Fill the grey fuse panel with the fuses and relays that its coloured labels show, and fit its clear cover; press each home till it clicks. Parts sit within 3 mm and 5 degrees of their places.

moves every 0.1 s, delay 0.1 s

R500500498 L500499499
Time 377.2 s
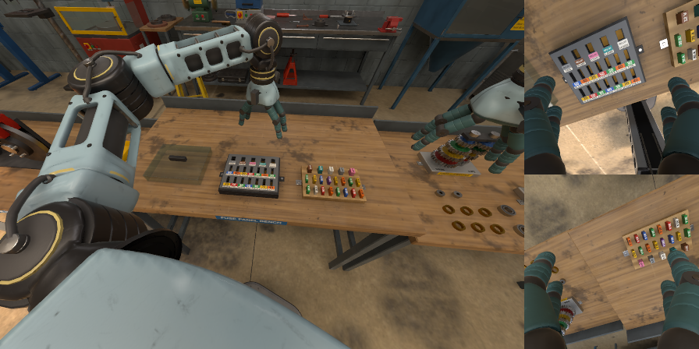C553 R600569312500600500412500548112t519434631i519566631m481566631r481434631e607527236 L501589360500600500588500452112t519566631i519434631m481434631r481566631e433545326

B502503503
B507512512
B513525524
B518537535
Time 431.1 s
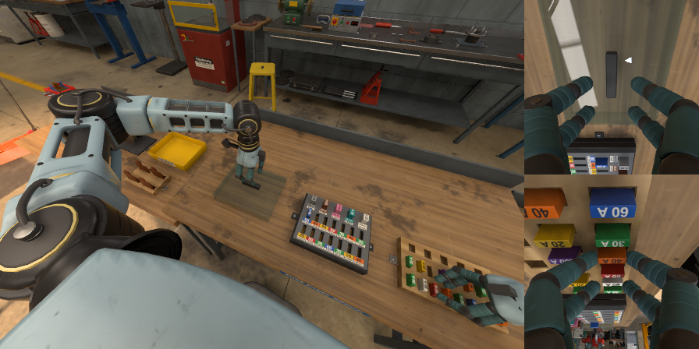C553 R619640256459589519458500409025t518480631i519521631m481515630r481483630e618560179 L492624339500600500542500591038t519527631i519473631m481473631r481527631e418557321

R498478500t500506498i500490497m500493497r500507498
R494463503i500491498m500498500r500502500
R487454508t500504499i500493498m500503501r500497501
R473462517t500504500i500495499m500504502r500495502
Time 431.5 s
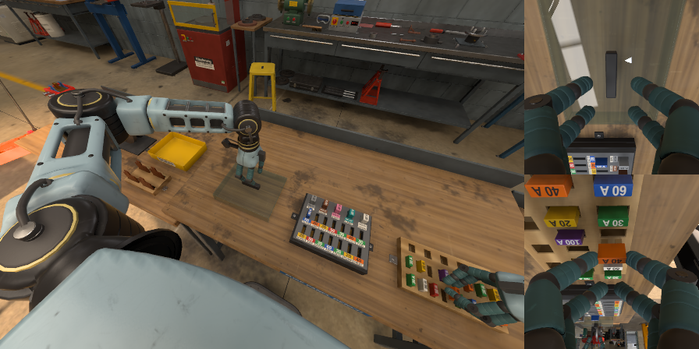C553 R616627258459589519458500409025t518480631i519521631m481512629r481487629e617559176 L492624339500600500542500591038t519527631i519473631m481473631r481527631e418557321

R459477527t500503500i500496499m500505502
R450490534r500496501
R447496536t500502499i500497499m500503501
R447499536r500497500
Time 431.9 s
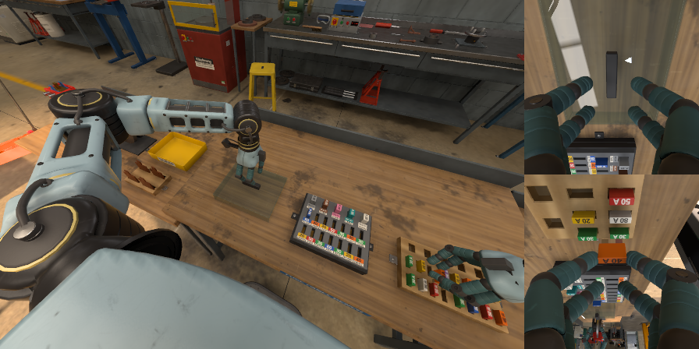C553 R600623269459589518458500409026t518480631i519522631m481516630r481482630e620558183 L492624339500600500542500591038t519527631i519473631m481473631r481527631e418557321

R446500536m500502500
R446499536
R446499536t500502500
R446499536t500504499i500493498m500498499r500502499
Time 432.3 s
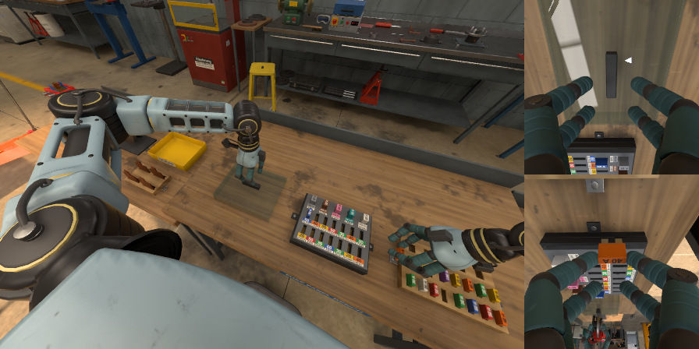C553 R584623281459589518458500409026t518480631i519522631m481517630r481481630e623560197 L492624339500600500542500591038t519527631i519473631m481473631r481527631e418557321

R447500536t500505499i500491498m500495499r500505499
R447500536i500492498m500496499r500504499
R447500536
R446499536t500504499i500495498m500501500r500499500
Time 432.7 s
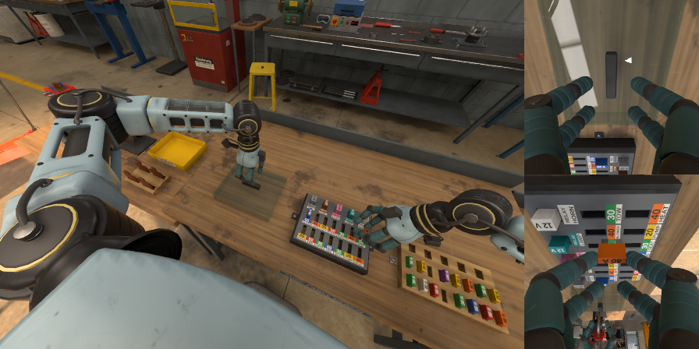C553 R565623294459589518458500409025t518480631i519521631m481513629r481484629e622561216 L492624339500600500542500591038t519527631i519473631m481473631r481527631e418557321

R447500536t500503499i500496499m500502501r500498501e480471564 Le501500501
R449504534m500503501r500497501
R457508531t500502500i500496500
R470514521m500502501r500498501
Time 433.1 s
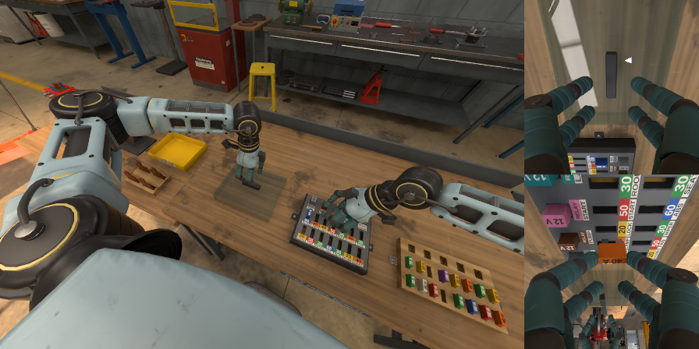C553 R546626307459589518459499409026t518480631i519522631m481516630r481482630e615555237 L492625339500600500542500591038t519527631i519473631m481473631r481527631e418558321

R483517511i500497500
R494513504i500497499m500502500r500498500
Rr500499500
Rm500501500
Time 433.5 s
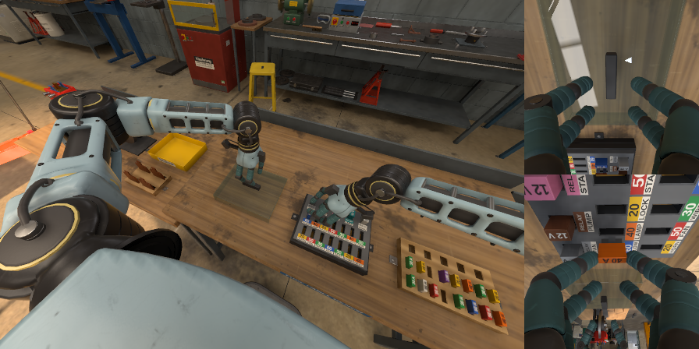C553 R543630309459589519458500409026t518480632i519522632m481517630r481481630e612557242 L492625339500600500542500591038t519527631i519473631m481473631r481527631e418558321

Rt500502499
hold
Ri500497499
Rr500499500
R501500498
Ri500496499r500500501
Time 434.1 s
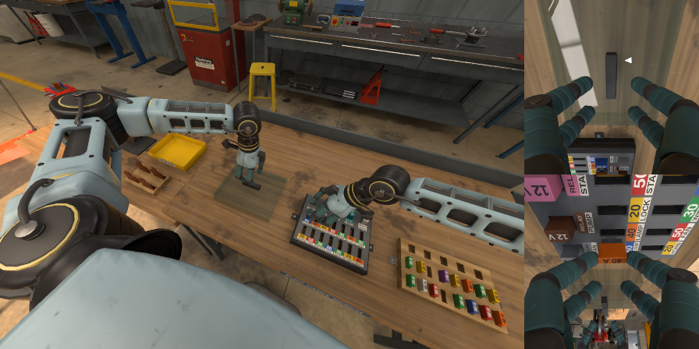C553 R543630309459589519458500409026t518480631i519522631m481518631r481480631e612557242 L492625339500600500542500591038t519527631i519473631m481473631r481527631e418558321

R501500498i500495499m500498500r500502500
Rt500503499i500494498
Ri500495499
Rt500502500i500496499
Rm500501500r500499500
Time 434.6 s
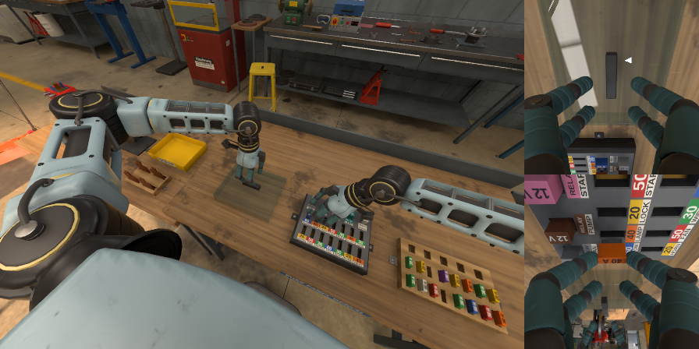C553 R543630309459589519458500409026t518480631i519522631m481516631r481481631e612557242 L492625339500600500542500591038t519527631i519473631m481473631r481527631e418558321

R500502498i500497499
R501507498
R501512498m500501500
R500514499
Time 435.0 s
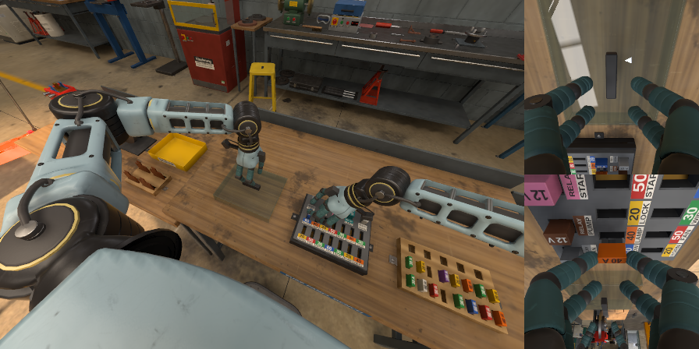C553 R544632309459589519458500409026t518480632i519522631m481517631r481481631e612558242 L492625339500600500542500591038t519527631i519473631m481473631r481527631e418558321

R500513499t500501500i500499500
R500509499t500499500i500499500
R500505499t500498500i500502500m500502500r500498500
Rt500496500i500504500m500504500r500495500
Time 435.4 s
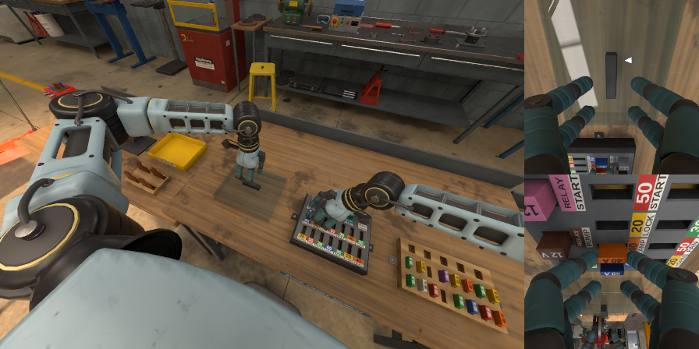C553 R543636309459589519458500409027t518479632i519522631m481518631r481480631e611560243 L492625339500600500542500591038t519527631i519473631m481473631r481527631e418558321

R501495498t500496500i500505500m500505500
R502483497i500502500m500505500
R513477492m500504500
R532479482
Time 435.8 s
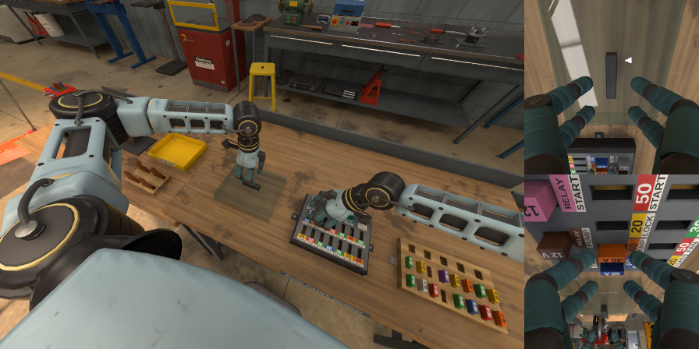C553 R544633309459589519458500409035t518475632i519526631m481523631r481476631e613558241 L492625339500600500542500591038t519527631i519473631m481473631r481527631e418558321

R549487474r500499500
R558494469
R560498467t500500499e519499448
R561500467e515500447
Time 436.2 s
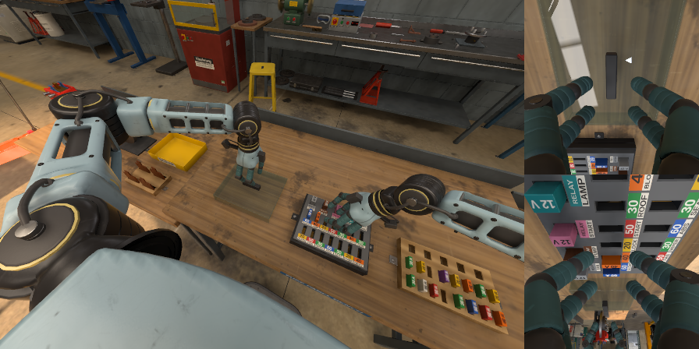C553 R560629300459589520458501409035t518475632i519526631m481524631r481475631e621557223 L492625339500600500542500591038t519527631i519473631m481473631r481527631e418558321

R560500467e511501449
R560500467i500499500e506502451
R560500467e503502454
R561500467e500502459
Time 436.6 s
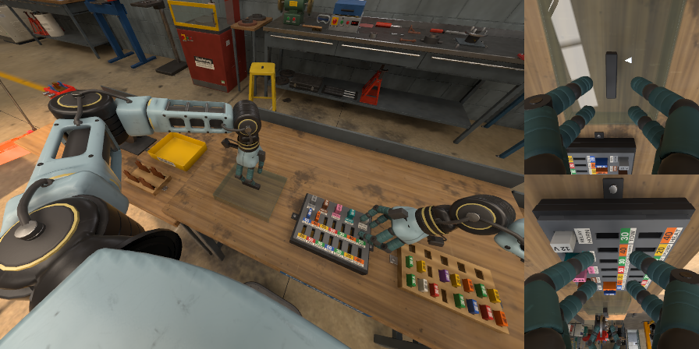C553 R584628288459589520458501409035t518475631i519525631m481525631r481475631e623557205 L492624339500600500542500591038t519527631i519473631m481473631r481527631e418557321

R561501467e498502463
R561500467
R561500468
R561500468
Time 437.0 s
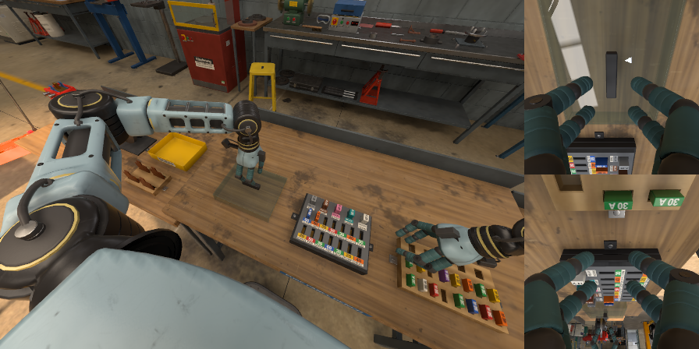C553 R603628278458589520458500409034t518475631i519525631m481525631r481475631e622558193 L492624339500600500542500591038t519527631i519473631m481473631r481527631e418557321

R560502468
R558506469
R548510474
R532515482
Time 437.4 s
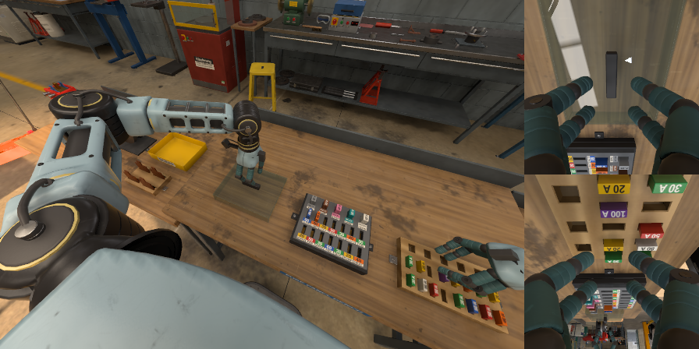C553 R624629268458589519458500409034t518475631i519525631m481525631r481475631e621559188 L492624339500600500542500591038t519527631i519473631m481473631r481527631e418558321

R516515490
R506510496
hold
hold
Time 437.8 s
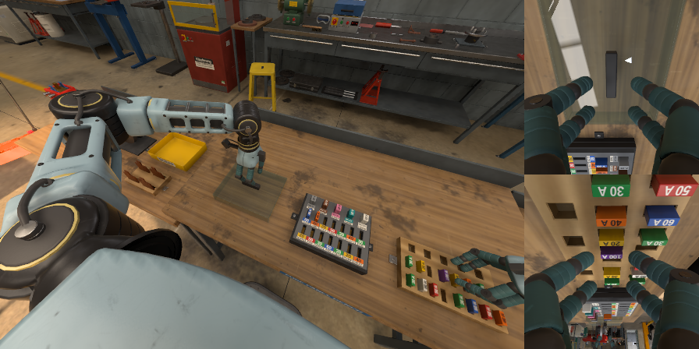C553 R630634264458589519458500409034t518475631i519525631m481525631r481475631e621559188 L492624339500600500542500591038t519527631i519473631m481473631r481527631e418557321

hold
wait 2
R498499500
hold
hold
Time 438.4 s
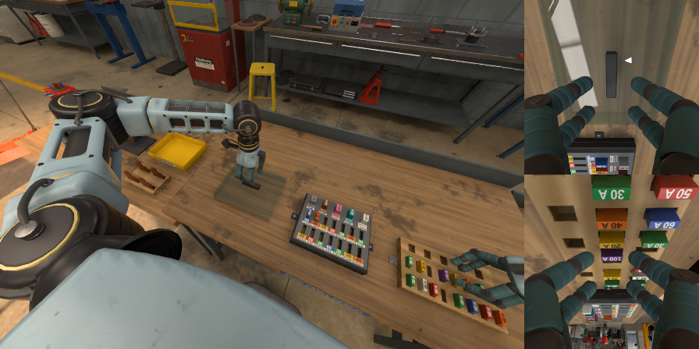C553 R630634264459589519458500409034t518475631i519525631m481525631r481475631e621559188 L492624339500600500542500591038t519527631i519473631m481473631r481527631e418557321

hold
R498506500
R497512500
R498516500
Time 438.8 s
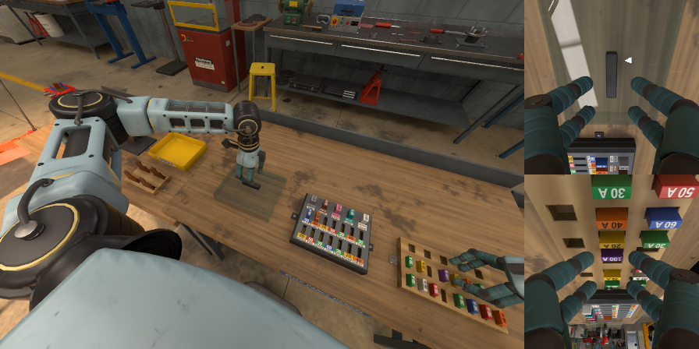C553 R630636265459589519458500409034t518475631i519525631m481525631r481475631e621560189 L492624339500600500542500591038t519527631i519473631m481473631r481527631e418557321

R498515500t500504500i500495499m500496500r500504500
R499511499i500495499
Rt500504500i500496500m500496500r500504500
Rt500503500i500494499m500494499r500506499
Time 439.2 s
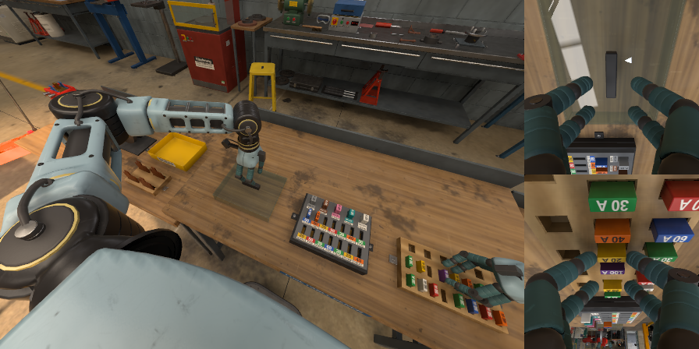C553 R629640265459589519458500409027t518478631i519522631m481521631r481478631e621561190 L492624339500600500542500591038t519527631i519473631m481473631r481527631e418557321

R499498499t500511496i500482494m500483494r500517494
R499488499t500518493i500471487m500473488r500527488
R498475500t500517493i500474488m500479490r500521490
R490461504t500515495i500477490m500491496r500509496
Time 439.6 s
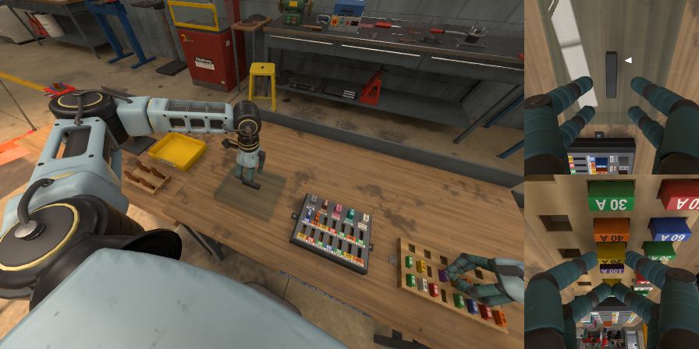C553 R629637264459589519458500409023t518480630i519519631m481505626r481494626e621560189 L492624339500600500542500591038t519527631i519473631m481473631r481527631e418557321

R480454509t500510497i500483494m500498500r500502500
R464463518t500507499i500487496m500502502r500498502
R450479525t500505499i500490497m500505502r500495502
R441492530t500504499i500492498m500506502r500494502
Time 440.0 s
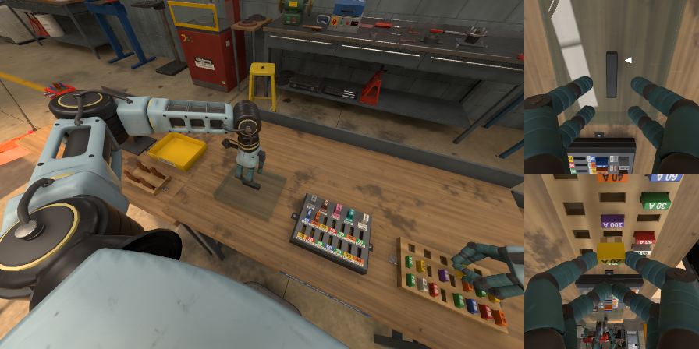C553 R619624270460589519458500409024t518479631i519520631m481508627r481492627e621558188 L492624339500600500542500591038t519527631i519473631m481473631r481527631e418558322

R438498531t500504499i500494498m500507502r500493502
R438499531t500503499i500495499m500506502r500494502
R437499531t500503500i500496499m500505502r500495502e505493533 Le501500501
R437499531i500495499m500502501r500498501e504491539 Le501500501
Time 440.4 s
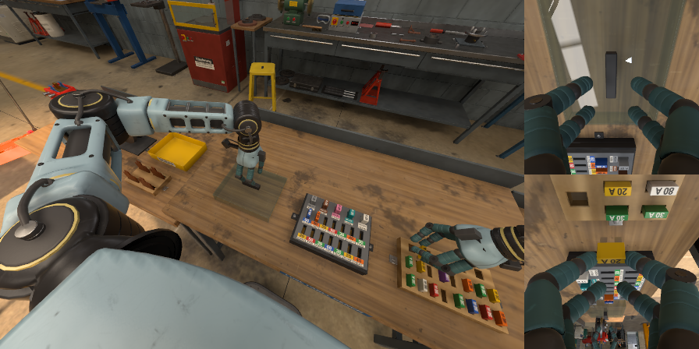C553 R598624281459589519458500409025t518479631i519520631m481515630r481485629e623558196 L492624339500600500542500591038t519527631i519473631m481473631r481527631e418558321

R437499531t500505499i500493498m500499500r500501500e502492542
R437500531t500504499i500494499m500499500r500501500e499495547
R438500531t500503499i500495499m500501500r500499500e496496550 Le502498502
R438500531e492497554
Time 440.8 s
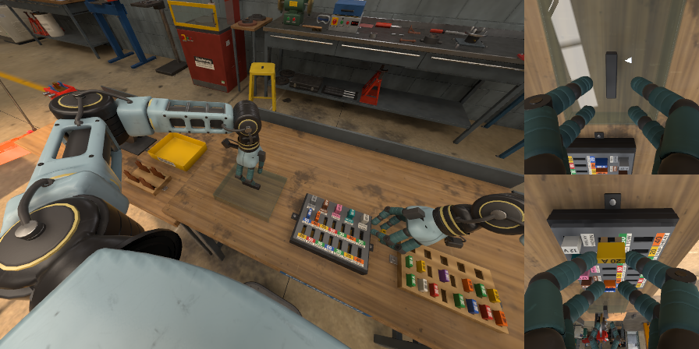C553 R576623293459589518458500409025t518479631i519521631m481515630r481485630e623555212 L492624339500600500542500591038t519527631i519473631m481473631r481527631e418557321

R438500530t500502500i500496499m500503501r500497501e487497556
R439503530e484499555
R444507527i500497499e481501551
R459513520t500502499
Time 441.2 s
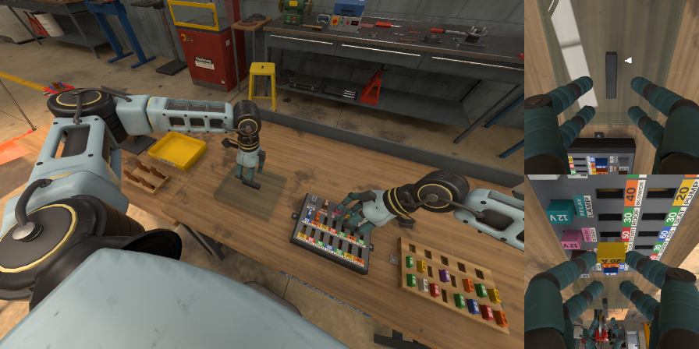C553 R555624303459589518458500409026t518479632i519521631m481517631r481482631e618554231 L492624339500600500542500591038t519527631i519473631m481473631r481527631e418557321

R477519510m500501500r500499500
R491514504
R498508500m500501500r500499500
Ri500495499m500499500r500501500
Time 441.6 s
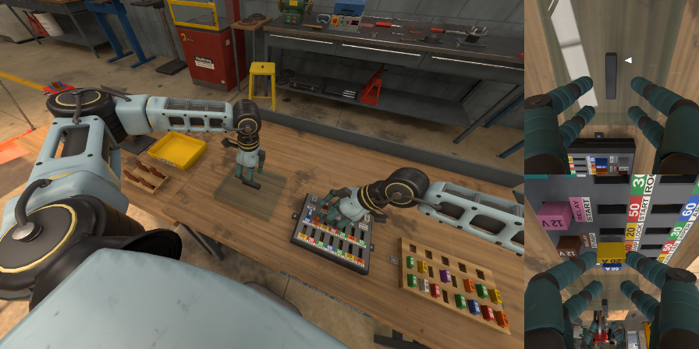C553 R549629306459589519458500409026t518479631i519521631m481518631r481482631e615556237 L492623339500600500542500591038t519527631i519473631m481473631r481527631e418557321

Rt500504499i500493498m500497499r500503499
Rt500505499i500492498m500495499r500505499
Rm500496499r500504499
Rt500504499i500494498m500499499r500501499
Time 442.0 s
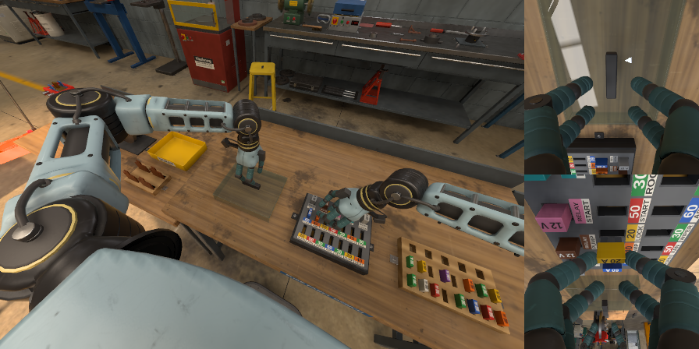C553 R549629306459589519458500409025t518479631i519520631m481514630r481485630e615556237 L492623339500600500542500591038t519527631i519473631m481473631r481527631e418557321

Rt500503499i500495499m500501500r500499500
R501500498i500496499m500503501r500497501
Rt500502500
Ri500496499m500503501r500497501
Ri500497499
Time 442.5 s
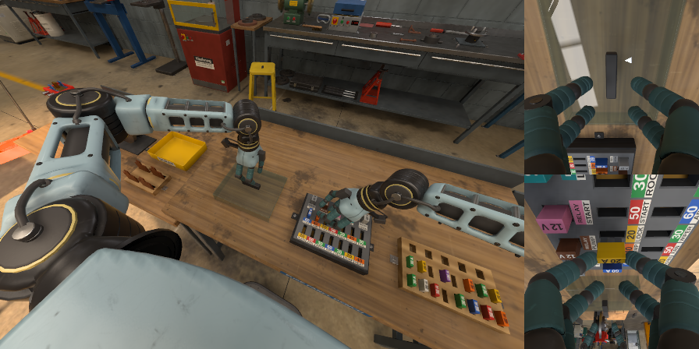C553 R550629306459589519458500409026t518479631i519521631m481517630r481483630e615556237 L492623339500600500542500591038t519527631i519473631m481473631r481527631e418557321

hold
Rt500502499
R500502499m500501500r500499500
R499507499
R499511499
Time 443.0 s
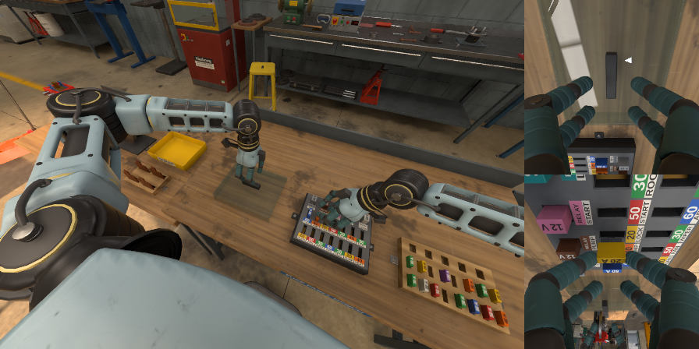C553 R550630306459589519458500409026t518479631i519521631m481518631r481482631e615557237 L492623339500600500542500591038t519527631i519473631m481473631r481527631e418557321

R499513499t500504499i500494498m500497499r500503499
R499512498t500502499i500497499m500498499r500502499
R500509498t500499500i500501500m500501500r500499500
R500505499t500497500i500503500m500504500r500496500
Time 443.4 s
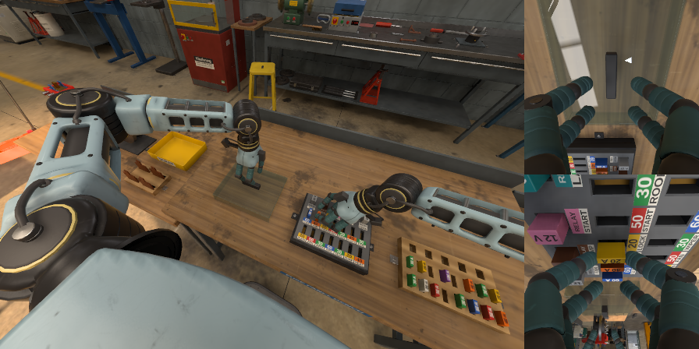C553 R549634306459589519458500409027t518479631i519521631m481517630r481483630e615559238 L492623339500600500542500591038t519527631i519473631m481473631r481527631e418557321

Rt500495500i500504500m500506501r500494501
R500495499
R501484498t500499500m500505500r500496500
R511477491m500503500r500497500
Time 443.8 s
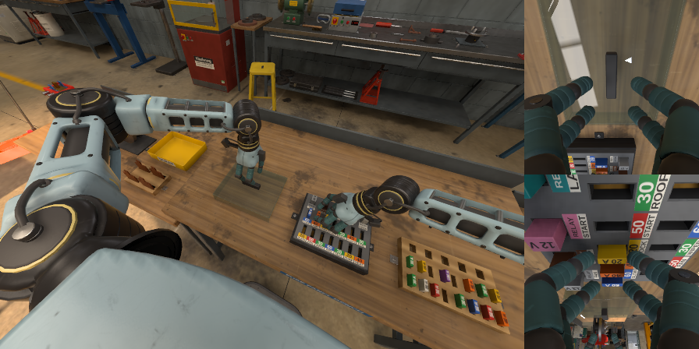C553 R549634306459589519458500409034t518474631i519525631m481522631r481478631e615558237 L492623339500600500542500591038t519527631i519473631m481473631r481527631e418557321

R528479479
R544487469m500501500
R553494463e517498446
R555498462e515500444
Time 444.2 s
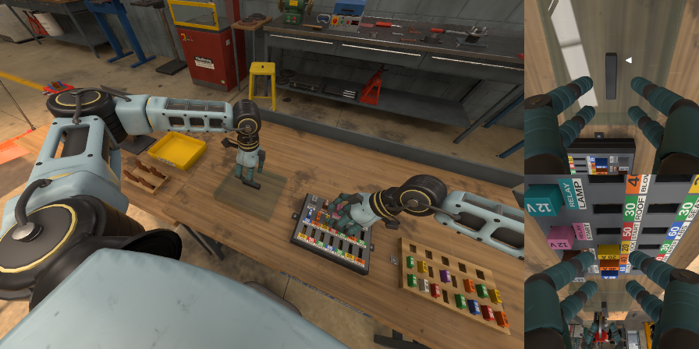C553 R560628299459589520458501409034t518475631i519525631m481524631r481476631e621556223 L492624339501600500542500591038t519527631i519473631m481473631r481527631e418556321

R555500461e511501444
R555501461e506502445
R555500462
R555500462
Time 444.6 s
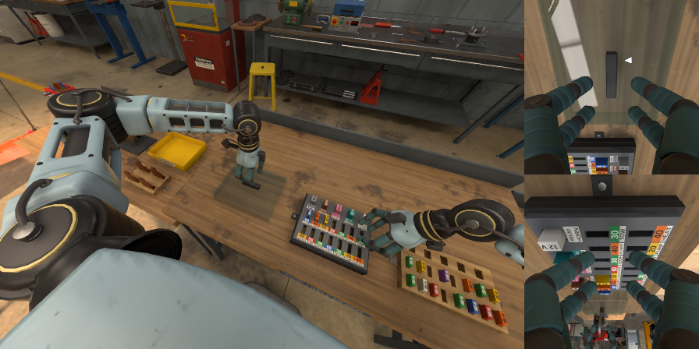C553 R582628285459589520458501409034t518475631i519525631m481524631r481475631e623557203 L492624339500600500542500591038t519527631i519473631m481473631r481527631e418557321

R555500462
R556500461
R556500461
R556501461
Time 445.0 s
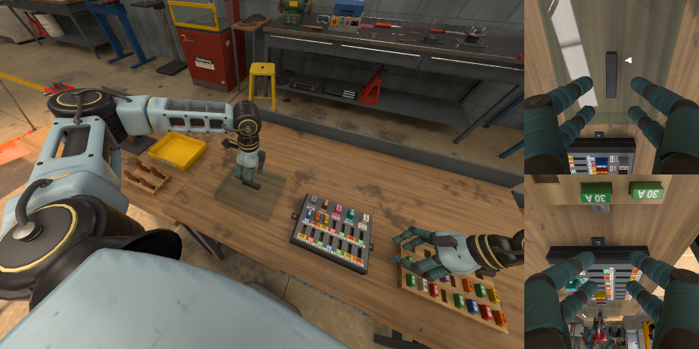C553 R601628272459589520458501409034t518475631i519525631m481524631r481475631e621558187 L492624339500600500542500591038t519527631i519473631m481473631r481527631e418557321

R555501462
R555500462
R555500462
R554502462
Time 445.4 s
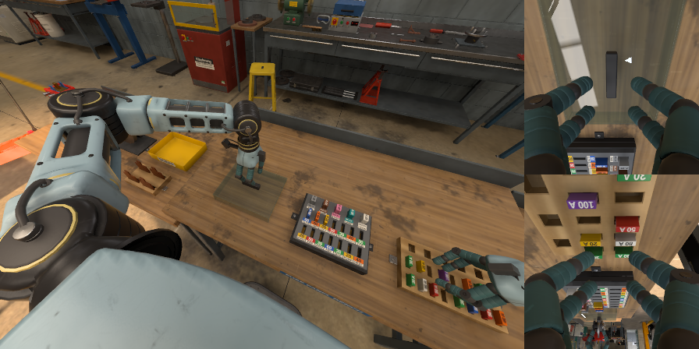C553 R618628260458589520458500409034t518475631i519525631m481524631r481475631e618559178 L492624339500600500542500591038t519527631i519473631m481473631r481527631e418557321

R552506464
R543511470
R528516480
R514515489
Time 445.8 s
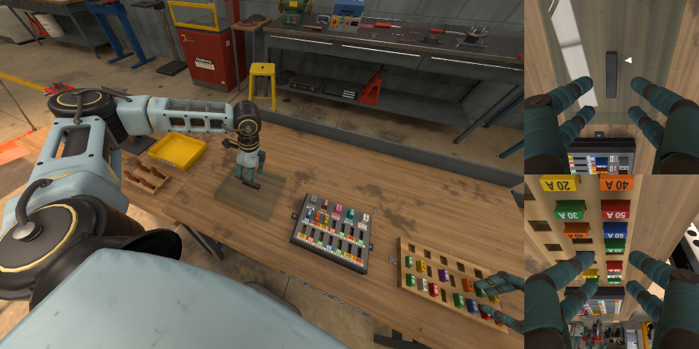C553 R635631249458589519458500409034t518475631i519525631m481524631r481475631e617559177 L492624339500600500542500591038t519527631i519473631m481473631r481527631e418557321

R505510495
hold
hold
hold
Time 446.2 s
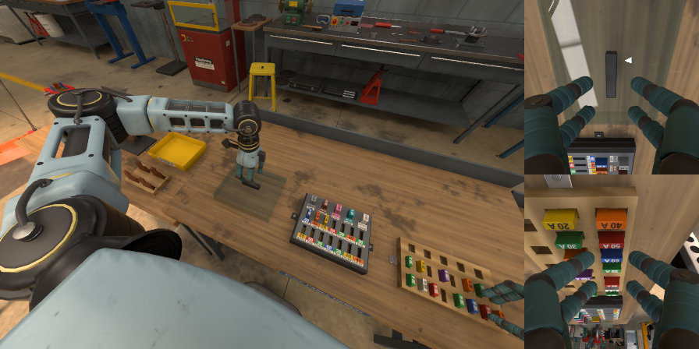C553 R638634247459589519458500409034t518475631i519525631m481524631r481475631e618559178 L492624339500600500542500591038t519527631i519473631m481473631r481527631e418557321

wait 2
R498499500
hold
R498499500
hold
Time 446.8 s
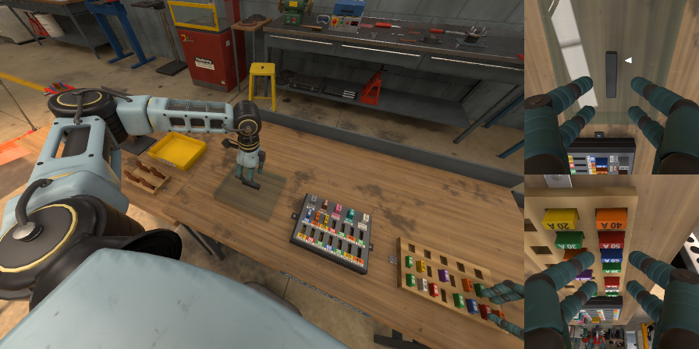C553 R637634247459589519458500409034t518475631i519525631m481524631r481475631e618559178 L492624339500600500542500591038t519527631i519473631m481473631r481527631e418557321

hold
R498505500
R498511501
R498515500
R499514500t500504500i500495500m500496500r500504500
